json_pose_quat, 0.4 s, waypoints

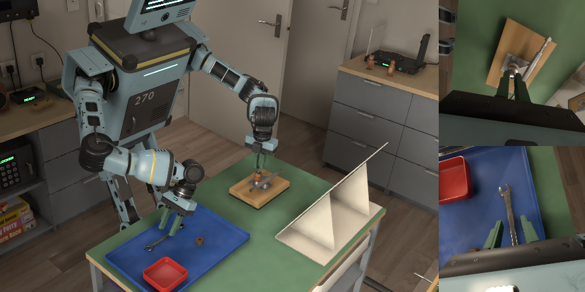R 510 -317 834, -1 -53 -85, -100 -1 2, 38. L 561 105 912, -1 0 -100, 98 18 -1, 12. Base. Camera 1388 -1138 1862, -55 66 -51, 75 66 4
{"right": {"position": [0.510, -0.317, 0.834], "rotation": [0.200, 0.683, -0.676, 0.191], "gripper": 0.038}, "left": {"position": [0.561, 0.105, 0.912], "rotation": [0.005, -0.641, -0.768, 0.001], "gripper": 0.012}, "base": [0.000, 0.000, 0.000]}

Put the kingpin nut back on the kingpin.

{"right": {"position": [0.510, -0.317, 0.833]}, "left": {"position": [0.562, 0.105, 0.907], "rotation": [0.001, -0.641, -0.767, 0.006], "gripper": 0.006}}
